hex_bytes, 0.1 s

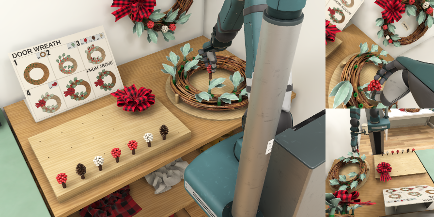R 163 749 1148, 10 99 2, -26 1 97, 26, tips 15 25 124, 25 66 125, 6 66 125. Base. Camera 940, -2 64 77, 100 3 0

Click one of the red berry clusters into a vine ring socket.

7DF8268AE801805811E39800800800800800800800800800800800800
